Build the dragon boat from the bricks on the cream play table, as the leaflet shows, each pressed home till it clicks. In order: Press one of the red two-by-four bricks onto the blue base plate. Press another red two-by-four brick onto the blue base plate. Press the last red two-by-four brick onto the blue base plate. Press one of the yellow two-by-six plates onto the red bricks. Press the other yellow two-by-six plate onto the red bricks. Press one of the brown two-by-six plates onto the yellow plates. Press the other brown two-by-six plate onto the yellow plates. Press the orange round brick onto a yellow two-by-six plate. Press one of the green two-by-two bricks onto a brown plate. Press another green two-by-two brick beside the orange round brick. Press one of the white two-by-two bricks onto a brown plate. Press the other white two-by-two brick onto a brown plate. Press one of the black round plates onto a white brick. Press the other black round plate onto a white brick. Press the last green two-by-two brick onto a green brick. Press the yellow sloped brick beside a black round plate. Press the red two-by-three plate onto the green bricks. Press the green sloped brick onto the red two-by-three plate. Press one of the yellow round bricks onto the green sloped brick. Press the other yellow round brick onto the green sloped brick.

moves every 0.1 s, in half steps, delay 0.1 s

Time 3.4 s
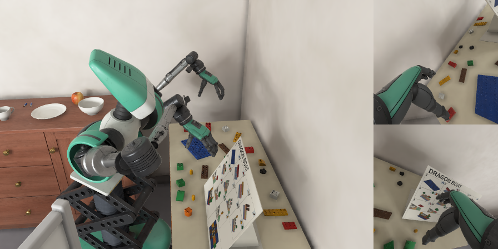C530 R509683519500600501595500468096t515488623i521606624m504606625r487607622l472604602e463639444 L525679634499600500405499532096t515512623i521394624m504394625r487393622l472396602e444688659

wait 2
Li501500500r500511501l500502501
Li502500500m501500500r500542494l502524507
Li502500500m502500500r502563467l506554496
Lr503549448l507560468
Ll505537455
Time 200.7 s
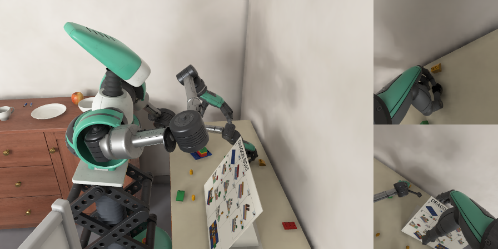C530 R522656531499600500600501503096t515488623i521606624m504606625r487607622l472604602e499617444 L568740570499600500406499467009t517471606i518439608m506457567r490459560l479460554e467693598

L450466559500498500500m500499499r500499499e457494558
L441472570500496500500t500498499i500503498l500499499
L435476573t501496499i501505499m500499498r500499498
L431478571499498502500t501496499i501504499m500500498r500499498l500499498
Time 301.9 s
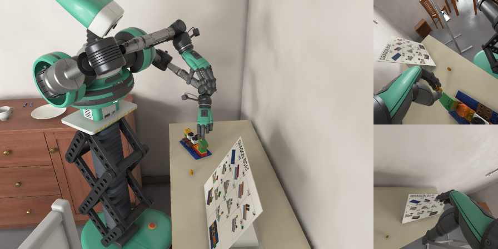C530 R509620532499600501579501438096t515488623i521606624m504606625r487607622l472604602e438572478 L513708588500600499506500600007t516464624i524442626m507442625r490458556l478459551e459638667

L509508542
L503518518
L500514506
hold
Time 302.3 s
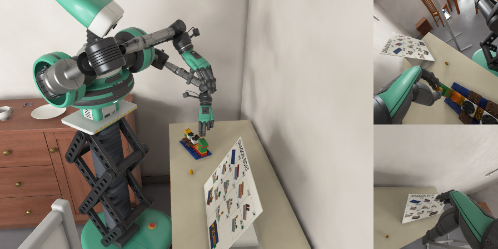C530 R509620532499600501579501438096t515488623i521606624m504606625r487607622l472604602e438572478 L513711593499600500505500600007t516464624i524442626m507442625r490458556l478459551e457638667

hold
hold
hold
L504508502494500498500i498510496m499507497r500499499l500499500
L508514501488500499500
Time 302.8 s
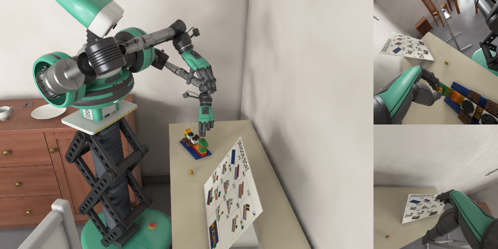C530 R509620532499600501579501438096t515488623i521606624m504606625r487607622l472604602e438572478 L514711594500600500505500600007t516464624i524442626m507442625r490458556l478459551e457638667

L504514502
L500510502
L500506502
L500502500
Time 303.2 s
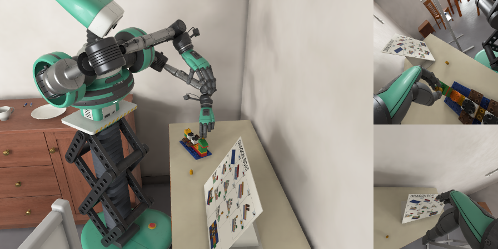C530 R509620532499600501579501439096t515488623i521606624m504606625r487607622l472604602e438572478 L515714594500600495505505600007t515464624i524443625m506443625r490457556l478458551e455641666

hold
hold
hold
L498502500
